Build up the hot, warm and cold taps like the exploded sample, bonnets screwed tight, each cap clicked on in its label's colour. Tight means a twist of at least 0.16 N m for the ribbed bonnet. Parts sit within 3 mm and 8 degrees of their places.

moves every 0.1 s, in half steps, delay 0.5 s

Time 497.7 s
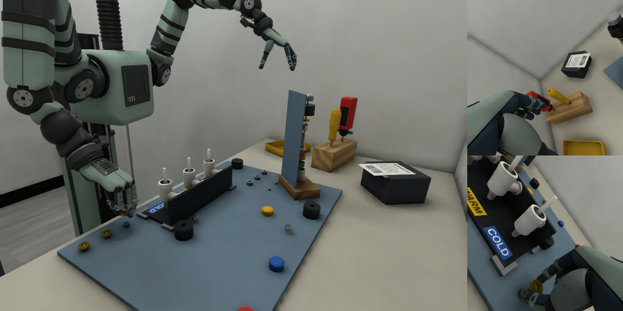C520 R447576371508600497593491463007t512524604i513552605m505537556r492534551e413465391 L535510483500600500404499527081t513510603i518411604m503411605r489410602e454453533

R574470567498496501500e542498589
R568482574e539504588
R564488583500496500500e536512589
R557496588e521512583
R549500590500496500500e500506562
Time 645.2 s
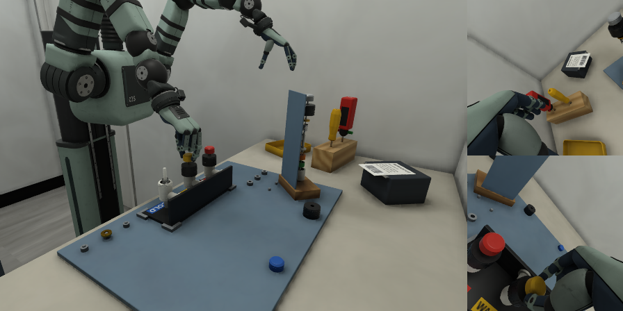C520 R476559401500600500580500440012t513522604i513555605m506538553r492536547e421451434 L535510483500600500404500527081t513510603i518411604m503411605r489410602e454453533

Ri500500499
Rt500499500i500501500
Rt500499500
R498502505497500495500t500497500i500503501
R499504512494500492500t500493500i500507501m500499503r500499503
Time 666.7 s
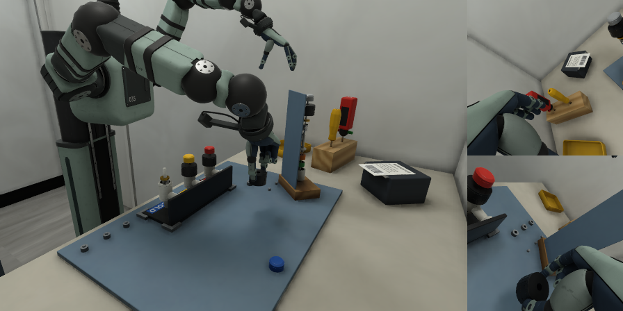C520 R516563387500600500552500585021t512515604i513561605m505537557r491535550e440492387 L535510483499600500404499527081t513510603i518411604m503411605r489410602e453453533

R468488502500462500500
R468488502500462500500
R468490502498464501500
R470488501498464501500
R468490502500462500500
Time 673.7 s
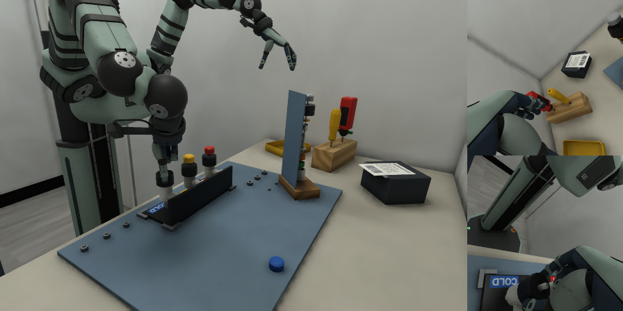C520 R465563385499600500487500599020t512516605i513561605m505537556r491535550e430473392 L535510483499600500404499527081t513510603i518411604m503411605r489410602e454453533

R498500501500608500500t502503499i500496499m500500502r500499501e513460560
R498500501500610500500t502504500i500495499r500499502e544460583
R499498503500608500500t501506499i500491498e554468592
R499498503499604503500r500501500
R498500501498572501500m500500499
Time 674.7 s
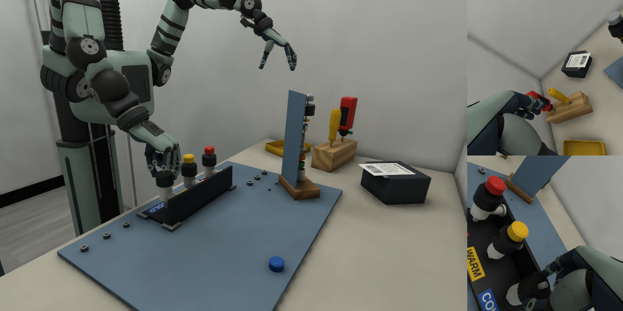C520 R465563385500600500595500469019t512517604i512561605m505537556r491535550e419454413 L535510483499600500404499527081t513510603i518411604m503411605r489410602e454453533

R499498503499500503500t499500500i499500500r500500501
R498496501t499499500i500501500r500500501
Rt499499500
R498498501t499499500i500501500
R499498503500498500500t500498500i500502500
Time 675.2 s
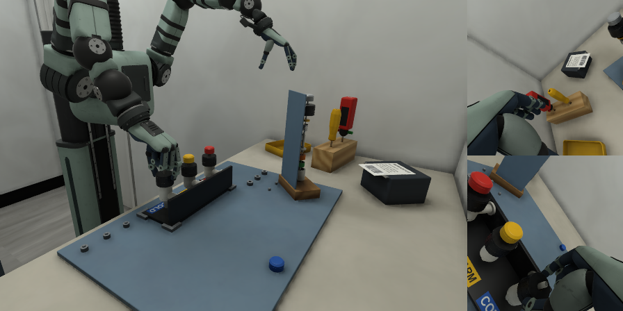C520 R465563385501600500593499463019t513517604i513561605m505537555r491536548e421454417 L535510483500600500404499527081t513510603i518411604m503411605r489410602e454453533

R499500503500466500500t500496500i500503500e501510475
R499500503499422498500m500500501e489520434
R497500499501398497500m500500504r500499503
R496498497501392497500m500500505r500499504
R496498500499390498500m500500505r500499505
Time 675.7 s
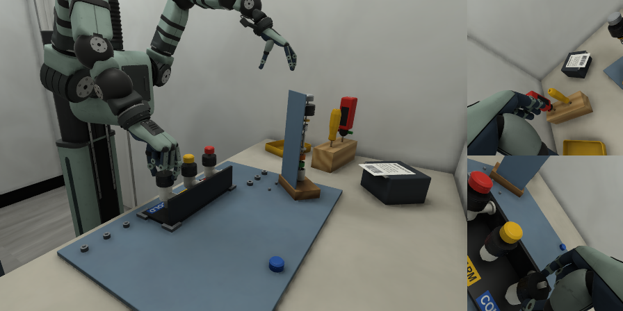C520 R465563385500600500593500463022t512515605i512564605m505537555r491536549e421454418 L535510483500600500404499527081t513510603i518411604m503411605r489410602e454453533

R497498504498392501500m500500504r500499503
R500498504498392501500r500499502
R500498504500392500500
R497500504500392500500m500500501
R496500502500392500500
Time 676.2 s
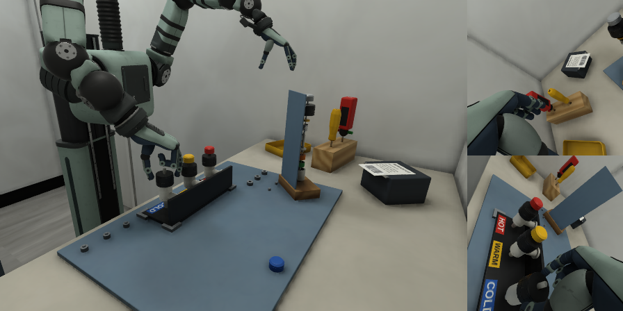C520 R465563384500600500592500540027t512512605i512566605m505537559r491535552e418459403 L535510483500600500404500527081t513510603i518411604m503411605r489410602e454453533

R496498502498394501500
R497498504498394501500
R498498505499392503500
R499498503499392503500e564518560
R499500503500394500500e570508595
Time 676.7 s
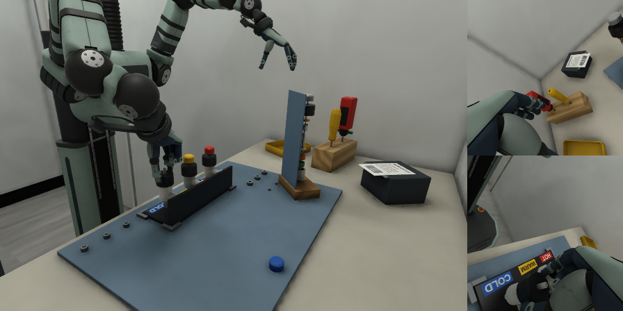C520 R465563385501600500502500600027t512512605i512566605m505537562r491534555e430473394 L535510483500600500404500527081t513510603i518411604m503411605r489410602e454453533

R497500504500394500500
R498498505500424500500e558526608
R500496504501468502500
R496498500
hold
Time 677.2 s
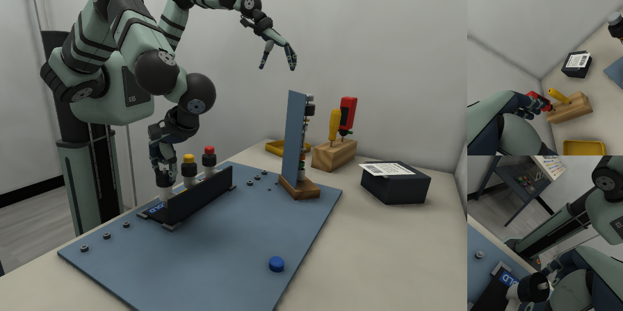C520 R465563385500600500421500562027t512512605i512566605m505537562r491534555e444478402 L535510483500600500404499527081t513510603i518411604m503411605r489410602e454453533

hold
hold
R499500503t500503500i500497500
R498502501t500505500i500495500
Ri500495500
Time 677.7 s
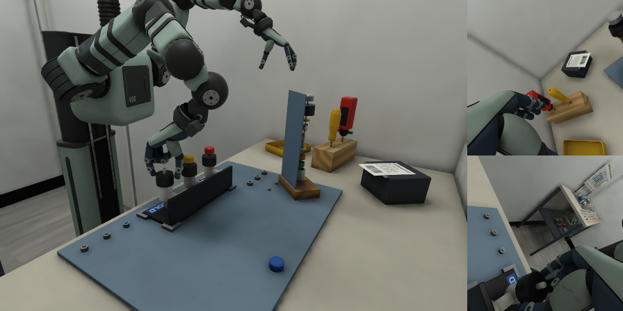C520 R465563385500600500402500522027t512512605i512566605m505537562r491534555e455482423 L535510483500600500404499527081t513510603i518411604m503411605r489410602e453453533

Rt500501500i500498500
Rt501505499i501495499m500500499r500500499
Rt501507499i501493499m500500497r500500497
Rt501507499i501492499
R496498502499508498500m500500497
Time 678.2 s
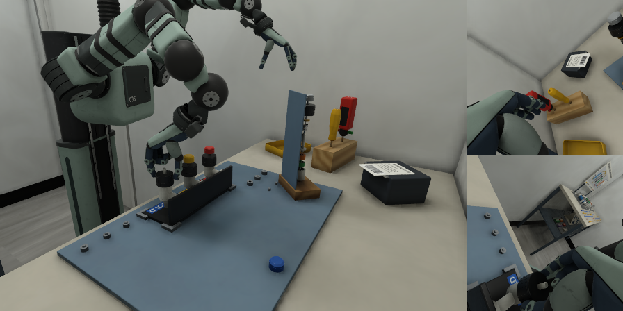C520 R465564385500600500402500522022t512515605i512563605m505537562r491534555e455482423 L535510483499600500404499527081t513510603i518411604m503411605r489410602e453453533

R496500502499546498500m500500497r500500498
R496500502500586500500t500507499r500500498
R497498499500604500500m500500497r500500498
R497498499499608498500
R497498504499608498500t503507499m500500498r500501498
R498498505500608500500
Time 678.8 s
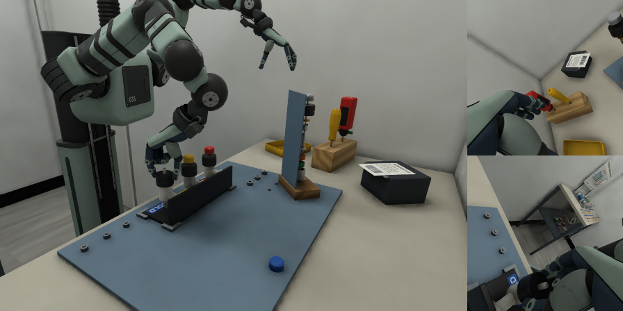C520 R465564385500600500403500525020t513517604i513561605m505537559r491534552e454482422 L535510483499600500404499527081t513510603i518411604m503411605r489410602e453453533

R497498504502608499500
R497498504502608499500
R497498504500608500500
R499498503500608500500e440460509
R499498503500606500500
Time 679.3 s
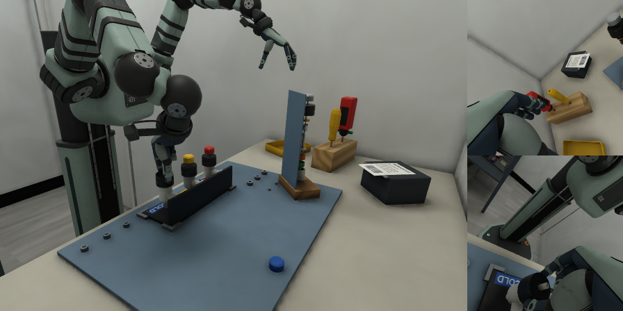C520 R465564385500600500462500593019t511517604i513561606m505537555r491534550e434475395 L535510483500600500404499527081t513510603i518411604m503411605r489410602e453453533

R497498504498608501500
R497498504498610501500e495460555
R498498501498608501500e534464577
R498498501498606501500e558470594
R499498503498600501500
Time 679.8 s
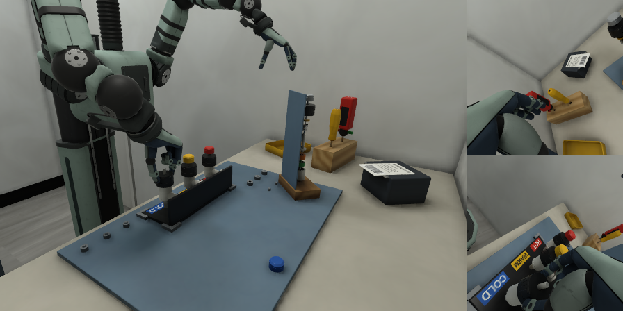C520 R465564385500600501560500580020t512516604i513561605m505537555r491535549e416466392 L535510483499600500404499527081t513510603i518411604m503411605r489410602e454453533

R499498503500564500500
R496498502499524498500
hold
Rt503507499m500501499r500501499
R499498503t502505499i500494499r500501500
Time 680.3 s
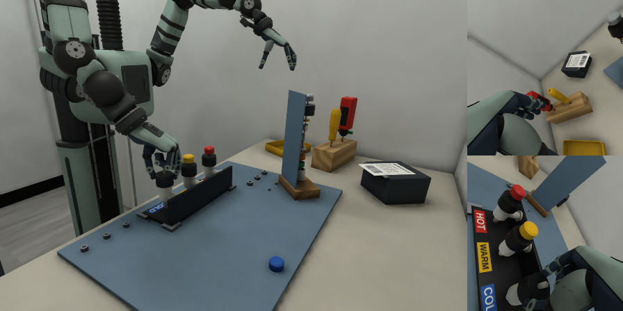C520 R465563385500600500598500482019t512517604i513561606m505537555r491535549e420454414 L535510483499600500404499527081t513510603i518411604m503411605r489410602e454453533

Rt500502500i500498500m500499500
R499496503501500502500t499500500i500501500m500499501r500499501
Rt499499500r500499500
Rt500499500i500501500
R498498501t500499500
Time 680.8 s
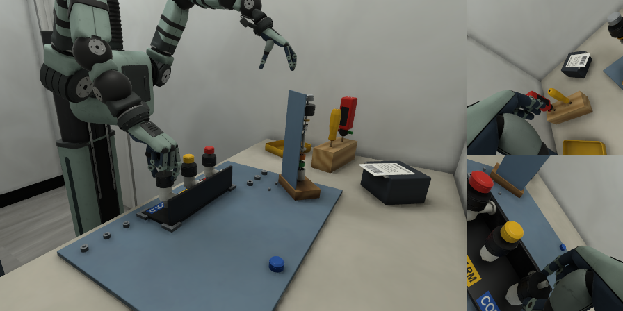C520 R465563385501600500593499463019t513517604i513561606m505537555r491535548e421454417 L535510483500600500404499527081t513510603i518411604m503411605r489410602e454453533

R498498501500496500500t500497500i500502500
R498498501500460500500t500496500i500504500e502512472
R498498501499420498500t500497500m500500501r500500501
R497500499499398498500m500500504r500499504
R497500499499392498500m500500505r500499505
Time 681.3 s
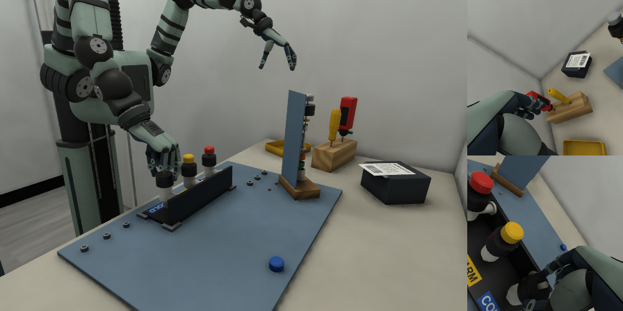C520 R465563385500600500593500463022t512516604i513563606m505536555r491535548e422454418 L535510483500600500404499527081t513510603i518411604m503411605r489410602e454453533

R496500502499390498500t501500500m500500505r500500505
R497498504500392500500r500500503
R497498504500392500500m500500502r500500502
R499498503500392500500i500499500
R499498503500392500500m500500501
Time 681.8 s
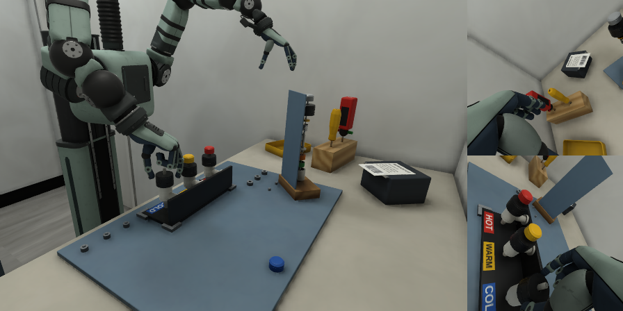C520 R465563385500600500597500523027t512512604i513567606m505536557r491534551e419457406 L535510483500600500404499527081t513510603i518411604m503411605r489410602e454453533

R497500504498394501500
R497500504498392501500
R497498504498392501500
R497498504498394501500
R499498503501394502500e561518564
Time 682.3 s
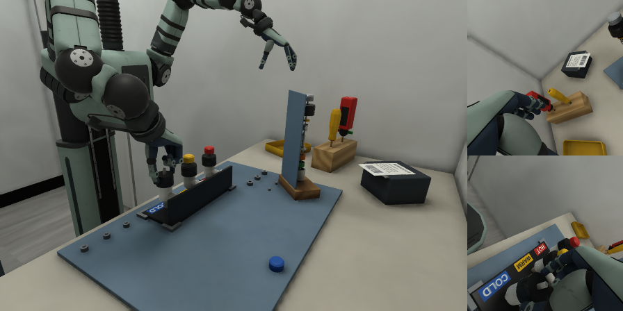C520 R465563385500600500531500595027t513512604i513567606m505536562r491534555e425468394 L535510483500600500404500527081t513510603i518411604m503411605r489410602e454453533

R499500503501392502500e569510598
R497500504500398500500
R498498505500430500500
R500496504498472501500
hold
